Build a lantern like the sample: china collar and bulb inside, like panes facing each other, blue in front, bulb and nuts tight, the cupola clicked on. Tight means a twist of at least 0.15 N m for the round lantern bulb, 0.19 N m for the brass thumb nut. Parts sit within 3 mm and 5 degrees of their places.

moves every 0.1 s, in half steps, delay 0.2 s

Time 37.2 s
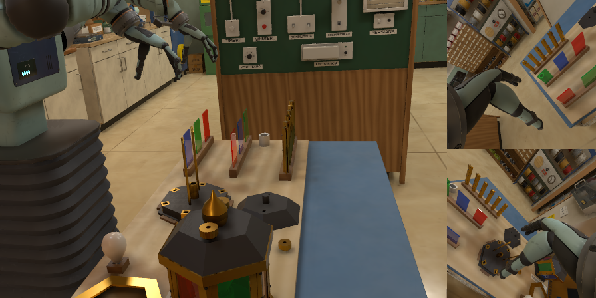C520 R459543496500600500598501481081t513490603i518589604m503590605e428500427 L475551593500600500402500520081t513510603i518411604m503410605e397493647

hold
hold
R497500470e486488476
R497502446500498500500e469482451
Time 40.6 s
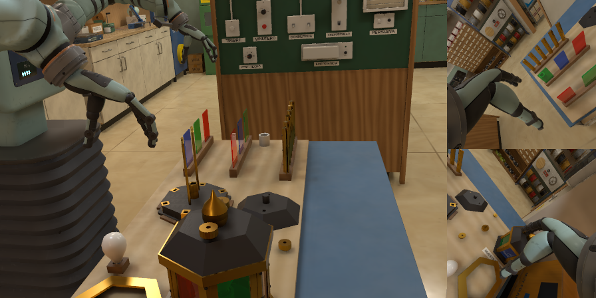C520 R459550404500600500600500496081t513490603i518589604m503590605e364498386 L474551595500600500402500519081t513510603i518411604m503410605e396493647

R498496500 L520466557504490489500
L523458573506488487500e474526515
L523454585506484487500e474538517
L520458594504482487500e478544514
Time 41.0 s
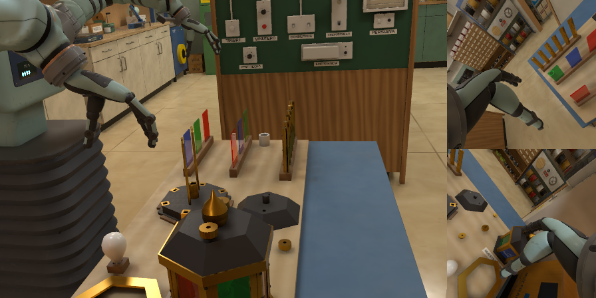C520 R459550404500600500600500496081t513490603i518589604m503590605e364498386 L478546603506600503401505514081t513510603i518411604m503410605e393495649

L517464599502482487500e478554514
L513474599498484490500e484570513
L512490593495488493500e495582509
Re500498500 L514508579491492495500e511590502
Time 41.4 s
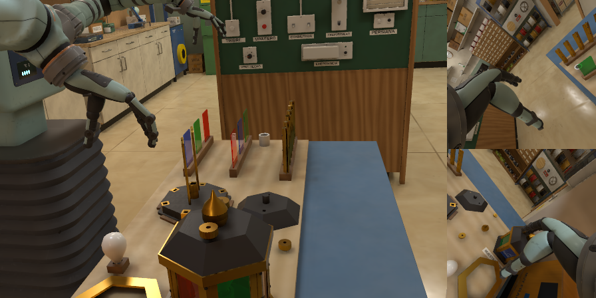C520 R459550404500600500600500496081t513490603i518589604m503590605e364498386 L483537623514599506401514502081t513510603i518411604m503410605e387505652

L520528557488496500500e529600493
L530544531487504504500e548596484
L543556501487514506500e564596471
L553560468487522508500e580586460
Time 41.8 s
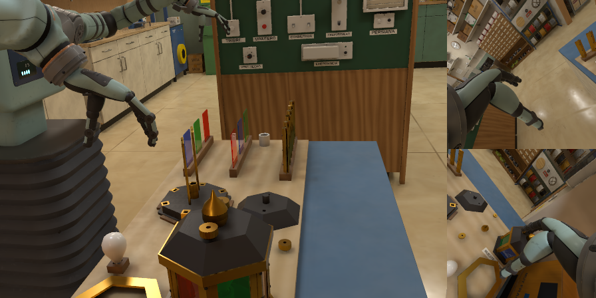C520 R459549404500600500600500496081t513490603i518589604m503590605e364497386 L487539640516599500401516495081t513510603i518411604m503410605e389524653

L562558435489530508500e594576447
L567550407493538507500e603562436
L569534384499546506500e607542425
L566518367503550504500e606524419
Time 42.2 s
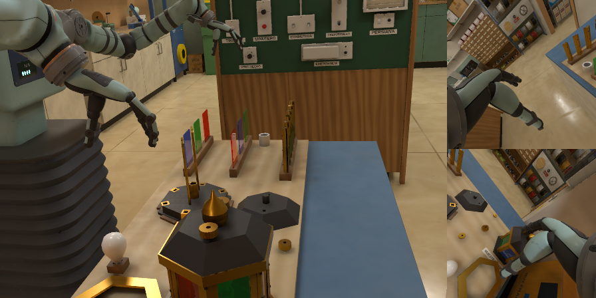C520 R459550404500600500600500496081t513490603i518589604m503590605e364498386 L499553634508599488401510510081t513510603i518411604m503410605e406543644

L559504360506550501500e599510416
L549488364508548499500e591496417
L541476371510546498500e580484421
L529472385510542496500e567478428
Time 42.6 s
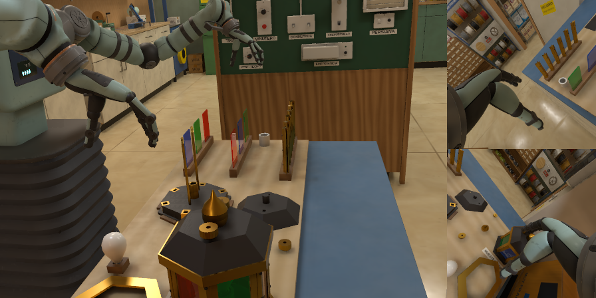C520 R459550404500600500600500496081t513490603i518589604m503590605e364497386 L514559607499599488411505545081t513510603i518411604m503410605e429549627

L520472403509536494500e552478438
L513474425509528494500e538480451
L507478446508520497500e528482463
L503484469504512497500e516488477
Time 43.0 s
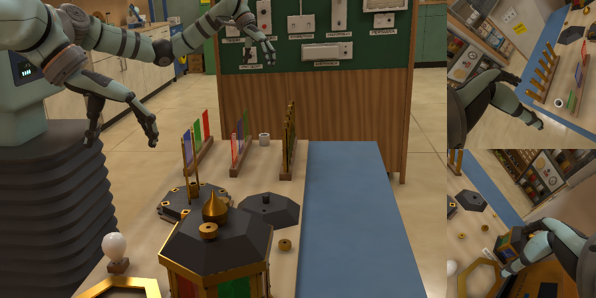C520 R459550404500600500600500496081t513490603i518589604m503590605e364497386 L521554581498600496430501571081t513510603i518411604m503410605e444545611

L498492488e506496489
hold
hold
hold
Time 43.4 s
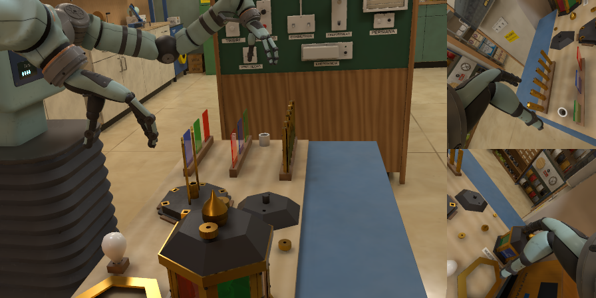C520 R459550404500600500600500496081t513490603i518589604m503590605e364497386 L523551573500600501437499578081t513510603i518411604m503410605e448542606

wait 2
L496496503
L496494503
L496494503
hold
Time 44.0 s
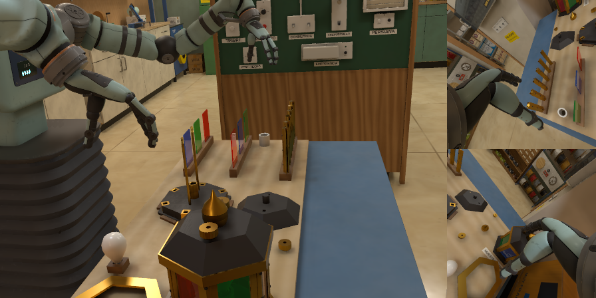C520 R459550404500600500600500496081t513490603i518589604m503590605e364497386 L522551573500600500437500578081t513510603i518411604m503410605e448542606

hold
L498514500t500499500i500501500m500501500
L498534500t500494501i500506501m500507500
L496548503t500489501i500511501m500512500
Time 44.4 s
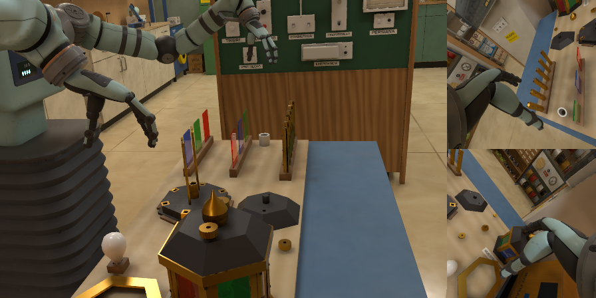C520 R459550404500600500600500496081t513490603i518589604m503590605e364497386 L522551573500600500437500578081t513510603i518411604m503410605e448542606

L496556503t500485501i500514501m500512500
L498564502t500487500i500512500m500512500
L498570500t500489500i500510500m500511500
L496574501t500491500i500505500m500504500
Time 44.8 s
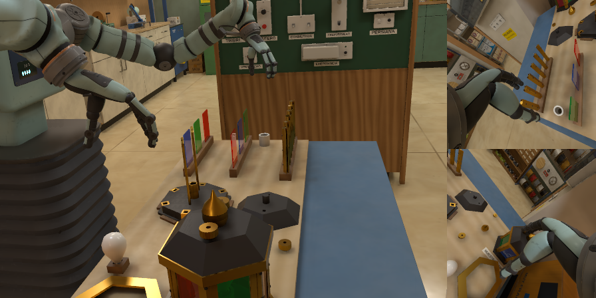C520 R459550404500600500600500496081t513490603i518589604m503590605e364497386 L522563573500600500437500578061t513497605i518425606m504423605e445548606

L496574501t500498500i500501500m500501500
L498574500t500496500i500503500m500502500
L498574500t501485498i500511499m500507499
L498572502t500498500i500502500m500501500e488530480
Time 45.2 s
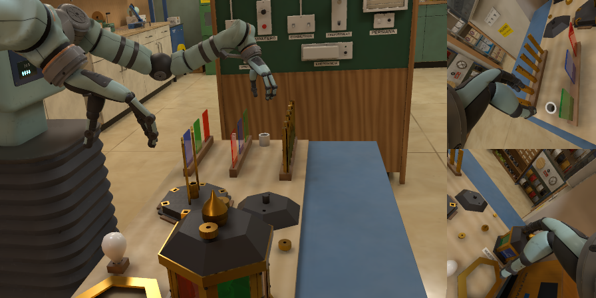C520 R459550404500600500600500496081t513490603i518589604m503590605e364497386 L522580573500600500437500578046t513489605i518431606m504429605e441555605

L498568500t500504500i500497500m500501500
L498562500i500495500m500499500
L498554500
L496542501
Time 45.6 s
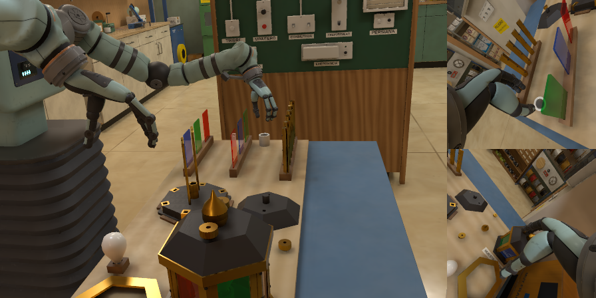C520 R459550404500600500600500496081t513490603i518589604m503590605e364497386 L522596573500600500437500578040t513486604i518434605m504433605e438562601

L496530503t500501500
L498516502
hold
hold
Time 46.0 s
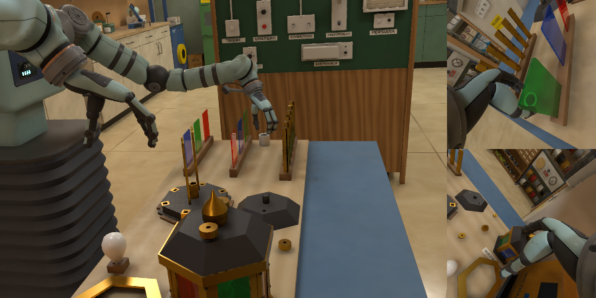C520 R459550404500600500600500496081t513490603i518589604m503590605e364497386 L522605573500600500437500578043t513488604i518433605m504433605e437564599

hold
L498510500
L498524500
L496526501
L496522501
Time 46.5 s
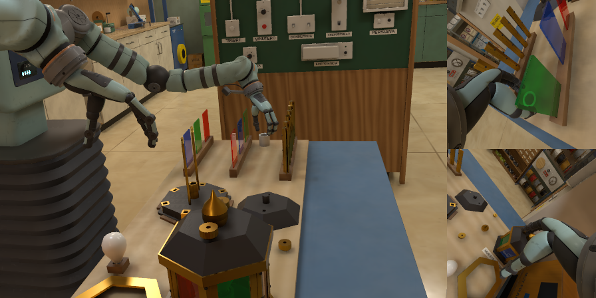C520 R459550404500600500600500496081t513490603i518589604m503590605e364497386 L522607573500600500437500578043t513489604i518433605m504433605e437564599

L498512500
L498502502
hold
hold
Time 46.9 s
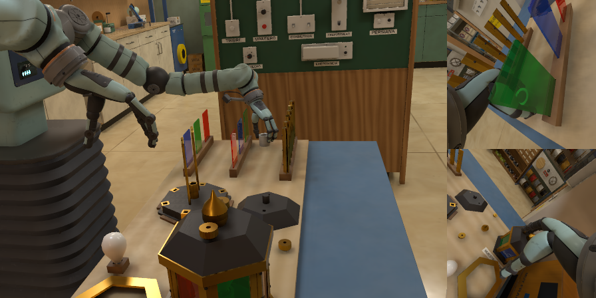C520 R459550404500600500600500496081t513490603i518589604m503590605e364497386 L522612573500600500437500578043t513489604i518433605m504433605e437565598

Lt500497500i500503500m500502500
Lt500495500i500505500m500505500
Lt500495500i500505500
Lt500495500i500505500m500504500
Lt500496500i500505500m500504500
